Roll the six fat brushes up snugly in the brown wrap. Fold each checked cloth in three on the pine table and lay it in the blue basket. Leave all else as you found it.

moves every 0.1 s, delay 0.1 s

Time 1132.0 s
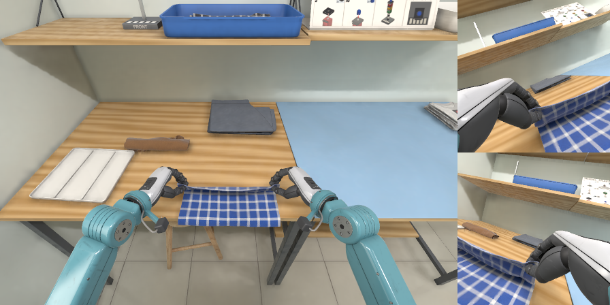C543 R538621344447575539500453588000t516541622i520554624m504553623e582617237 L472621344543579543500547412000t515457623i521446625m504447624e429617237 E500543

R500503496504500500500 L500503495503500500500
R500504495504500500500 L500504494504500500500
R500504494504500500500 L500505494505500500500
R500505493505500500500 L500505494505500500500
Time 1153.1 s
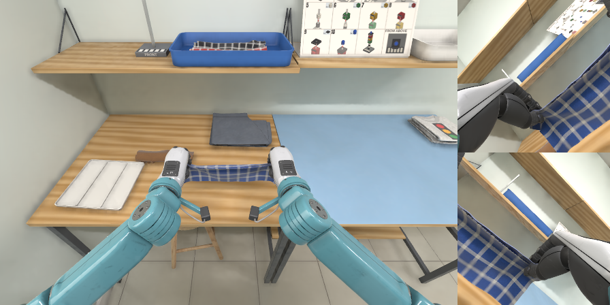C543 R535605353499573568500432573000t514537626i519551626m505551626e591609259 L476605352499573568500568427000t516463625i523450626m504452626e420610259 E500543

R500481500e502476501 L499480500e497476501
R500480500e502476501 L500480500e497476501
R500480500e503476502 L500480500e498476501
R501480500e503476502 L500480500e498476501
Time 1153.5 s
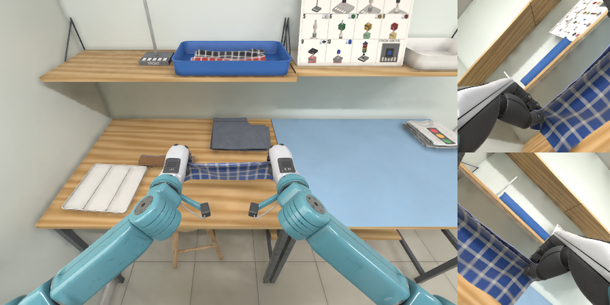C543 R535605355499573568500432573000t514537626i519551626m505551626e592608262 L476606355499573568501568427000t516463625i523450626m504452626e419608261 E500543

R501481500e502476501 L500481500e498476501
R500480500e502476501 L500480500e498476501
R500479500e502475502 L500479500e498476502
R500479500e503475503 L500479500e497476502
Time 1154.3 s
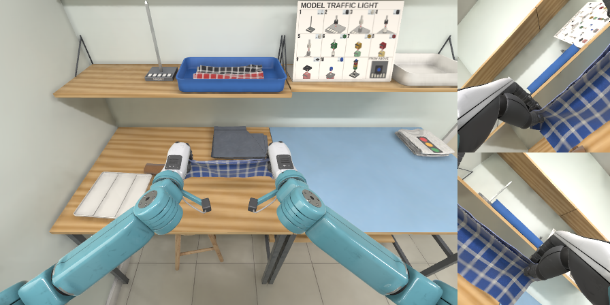C543 R535607358499573568500432573000t514537626i519551626m505551626e594605266 L476607358499573568501568427000t516463625i523450626m504452626e418606265 E500543

Re502494501
hold
hold
hold
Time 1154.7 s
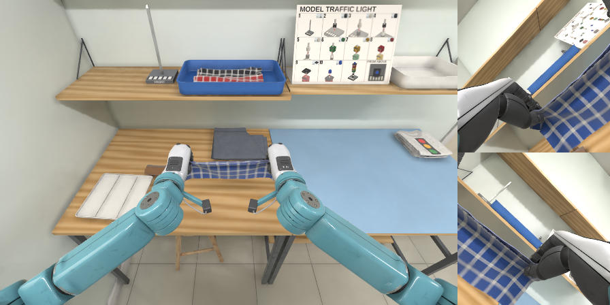C543 R535608358499573568500432573000t514537626i519551626m505551626e595605266 L476608358499573568501568427000t516463625i523450626m504452626e417606266 E500543

R500499500
hold
hold
R500496500 L500495500499500500500
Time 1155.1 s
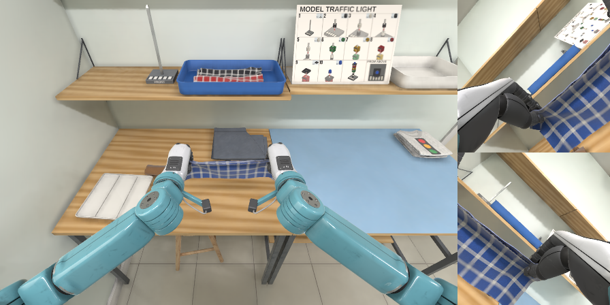C543 R535607358499573568500432573000t514537626i519551626m505551626e595605266 L476608358499573568501568427000t516463625i523450626m504452626e417606266 E500543

R500490499499500500500 L500490499
R500483499 L500484499
R500478499 L499479498
R500473498 L499473498
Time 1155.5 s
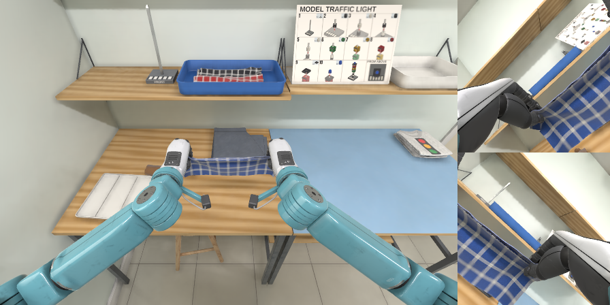C543 R535601358499574568500432574000t514537626i519551626m505551626e595603269 L476602357499574567501567426000t516463625i523450626m504452626e417604268 E500543

R500470497499500499500 L499469498
R500469498 L500468498499500500500
R500469498499501500500 L500469498
R500468498 L500469498
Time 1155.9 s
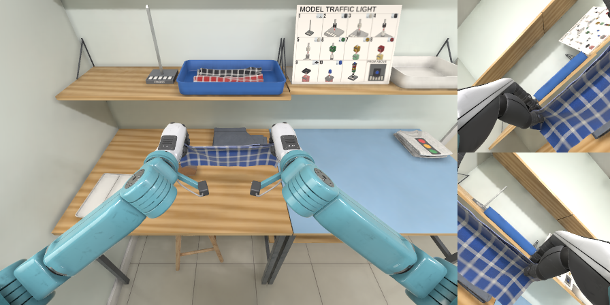C543 R535587357500575567500433575000t514537626i519551626m505551626e594600275 L475587356499574567501567426000t516463625i523450626m504452626e417601274 E500543

R500468497499500500500e489496512 L499468497
R499469496e471510502 L500468496499500500500e519501508
R499469495e455519497 L500468495e538514500
R501470494499500500500e451516498 L499470494499500500500e547516498
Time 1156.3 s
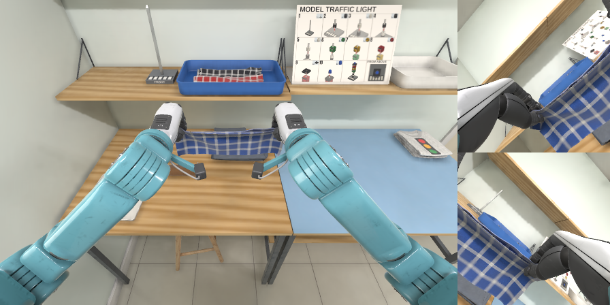C543 R535573355499575566500434575000t514537626i519551626m505551626e583603277 L476573355500575566500566425000t516463625i523450626m504452626e426601278 E500543

R501470494e455507504 L499470494e545509502
R501470494e461498509 L500470494499500500500e540500508
R500470494499501499500e468492513 L500470494e534493512
R500472494e474488515 L500472494499499501500e527489514
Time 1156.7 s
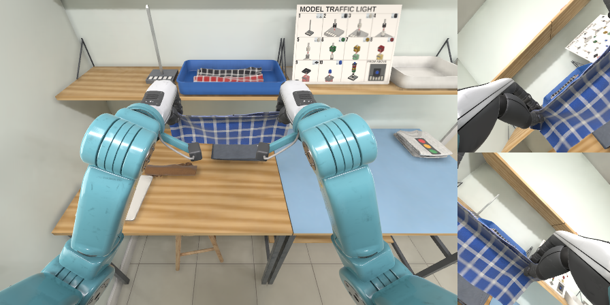C543 R535562353500576565500435576000t514537626i519551626m505551626e566603280 L476562352500576565500565424000t516463625i523450626m504452626e443603280 E500543

R500475495e481487514 L499476495e520488514
R500482496e487490511 L499482496e513490511
R500488498e492492508 L500487497500500500500e508493508
R501494499
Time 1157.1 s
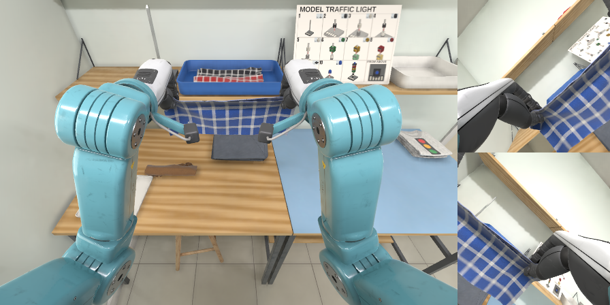C543 R535554351500576564500436576000t514537626i519551626m505551626e560599285 L476554350499576564500564424000t516463625i523450626m504452626e449598285 E500543

L500498500
hold
R500500500
R500500500499500500500
E500498
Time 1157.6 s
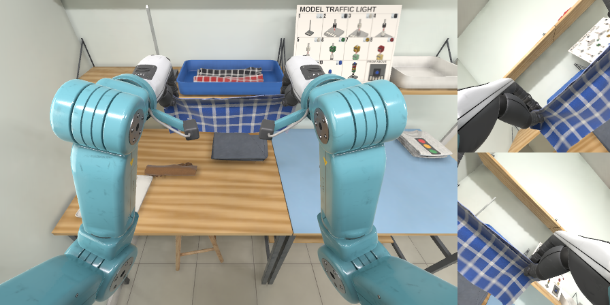C543 R535554351500576564500436576000t514537626i519551626m505551626e560598285 L476554350499576564500564424000t516463625i523450626m504452626e450598286 E500543

E500483
E500458
E500437
E500436
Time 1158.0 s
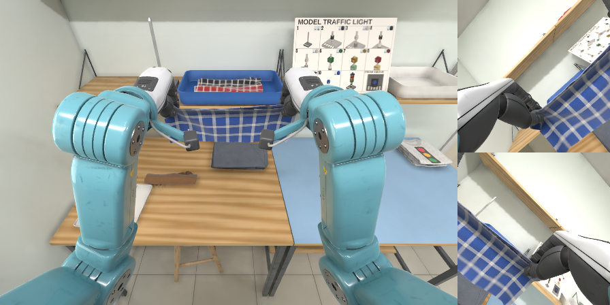C535 R535556350500577564500436577000t514537626i519551626m505551626e559601284 L475556349499576564500564424000t516463625i523450626m504452626e450601284 E500535

E500455
hold
R500500500
hold
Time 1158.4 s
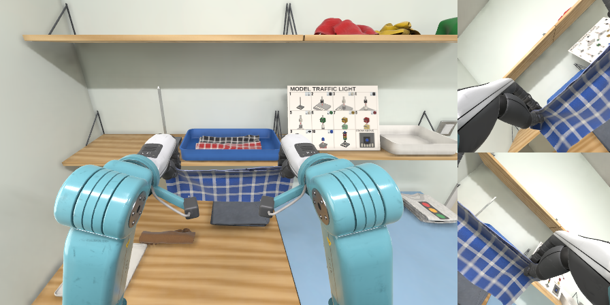C526 R535559349500577564499436577000t514537626i519551626m505551626e559604284 L475559349499576564500564424000t516463625i523450626m504452626e450604284 E500526

hold
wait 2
B501500500
B507500500
B517500500
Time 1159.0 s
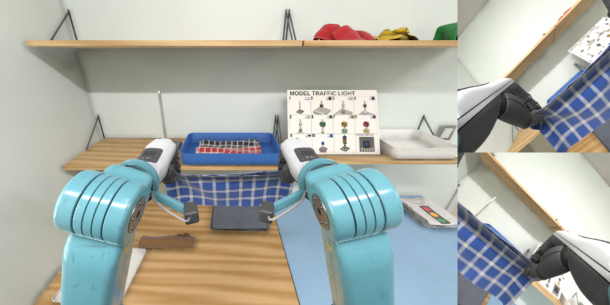C525 R535559349500577564499436577000t514537626i519551626m505551626e559604285 L475559349499576565500565424000t516463625i523450626m504452626e450604285 E500526

B529499500
R500502504500500500500 B541499501
B550499501
B556499501
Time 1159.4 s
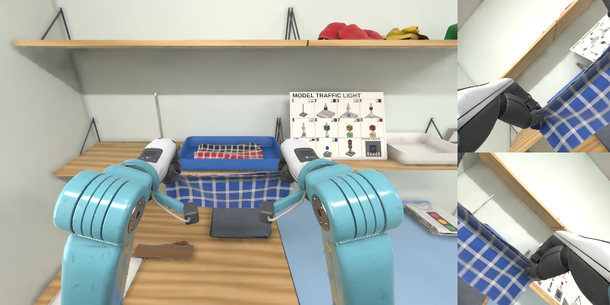C526 R535559349500577564499436577000t514537626i519551626m505551626e559604284 L475559349499576565500565424000t516463625i523450626m504452626e449604284 E500526

L499500501 B560499501
B562499501
B562499501
B559499501
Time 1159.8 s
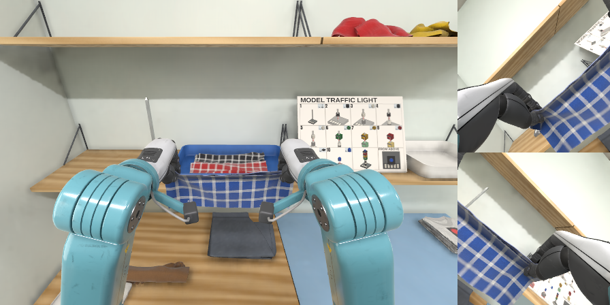C526 R535559349500577564499436577000t514537626i519551626m505551626e559604284 L475559349499577564500564423000t516463625i523450626m504452626e449604284 E500526

B553499501
B545499500
B536499500
B526499500
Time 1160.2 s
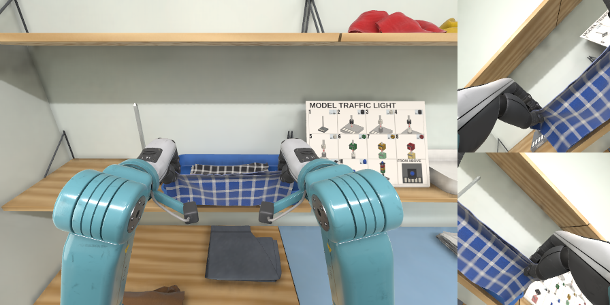C526 R535560349500577564499436577000t514537626i519551626m505551626e559604283 L475559349499577564500564423000t516463625i523450626m504452626e450604283 E500526

B514500501
hold
hold
hold
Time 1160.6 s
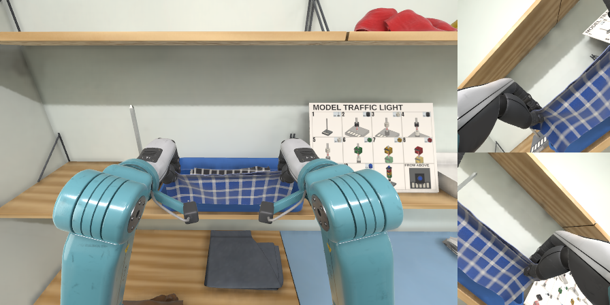C526 R535559349500577564499436577000t514537626i519551626m505551626e560604284 L475559349499576564500564424000t516463625i523450626m504452626e450604284 E500526

hold
R501501503
hold
hold
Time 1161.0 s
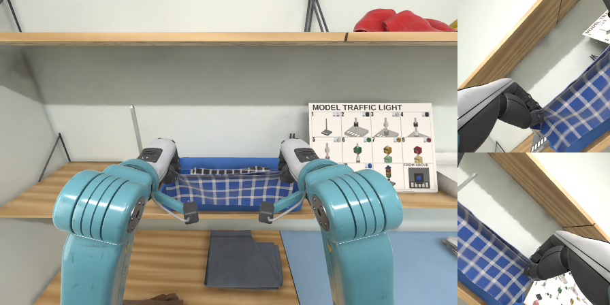C526 R535559349500577564499436577000t514537626i519551626m505551626e560604284 L475559349499576564500564424000t516463625i523450626m504452626e450604284 E500526

hold
hold
hold
hold
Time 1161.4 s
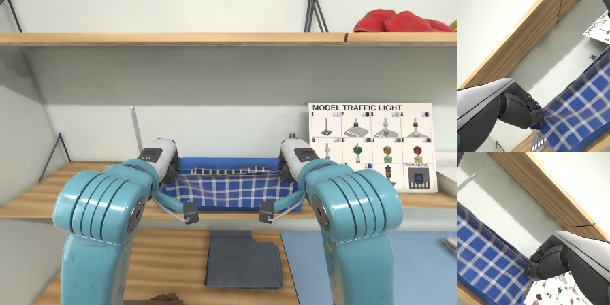C526 R535559349500577564499436577000t514537626i519551626m505551626e560604284 L475559349499576564500564424000t516463625i523450626m504452626e450604284 E500526

hold
hold
hold
L500500500
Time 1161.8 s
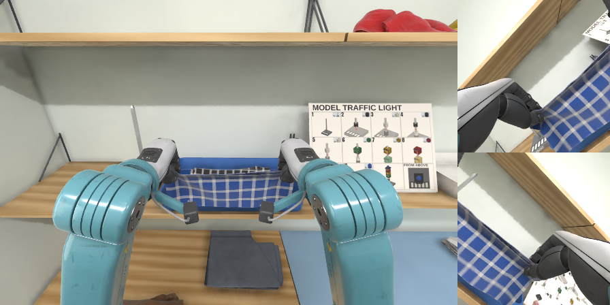C526 R535559349500577564499436577000t514537626i519551626m505551626e560604284 L475559349499576564500564424000t516463625i523450626m504452626e450604284 E500526

hold
hold
R500500500
hold
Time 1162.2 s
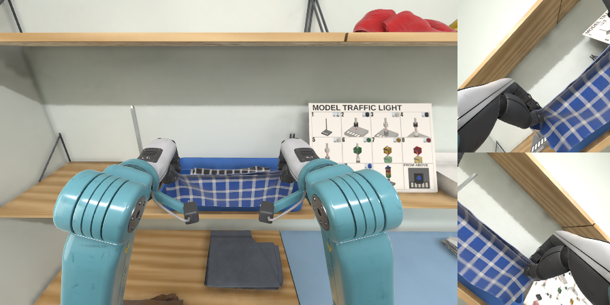C526 R535559349500577564499436577000t514537626i519551626m505551626e560604284 L475559349499576564500564424000t516463625i523450626m504452626e450604284 E500526

hold
hold
hold
hold
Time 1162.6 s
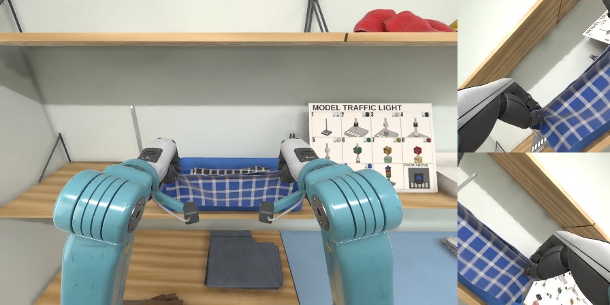C526 R535559349500577564499436577000t514537626i519551626m505551626e560604284 L475559349499576564500564424000t516463625i523450626m504452626e450604284 E500526

hold
hold
R501500504500501501500 L500500504500499499500
R501500508500502502500e506497504 L501499509500498499500e494496504
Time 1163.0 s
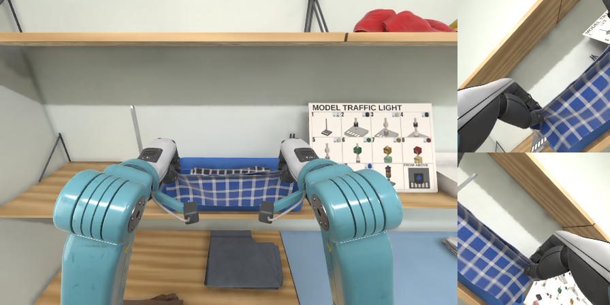C526 R535559350500577564500436577000t514537626i519551626m505551626e559604284 L475559349499576564501564424000t516463625i523450626m504452626e450604284 E500526

R502499515501503503500e511494507 L502499515501497497500e490493508
R503498521501505503500e512492509 L502498520501496496500e489491510
R503498525501506505500e509490510 L503498525501495495500e492489511
R503498527501506506500e509489510 L503498528501494495500e492486512
